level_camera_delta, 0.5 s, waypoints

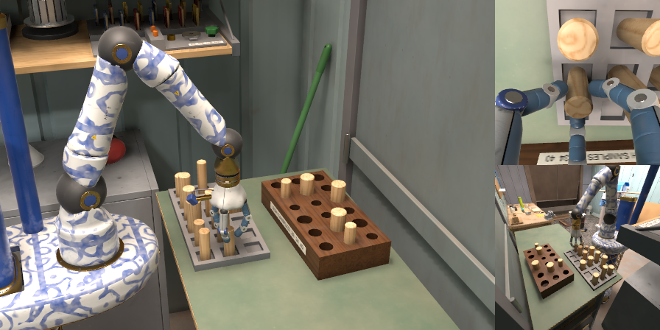R -51 913 1330, 0 100 0, 23 0 97, 27, tips 0 -20 147, 19 11 147, -19 11 147. Base. Camera 989, 0 48 88, 100 0 0

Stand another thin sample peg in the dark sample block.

R501480500499499500481t500512495i486492493m514491493 B500500500
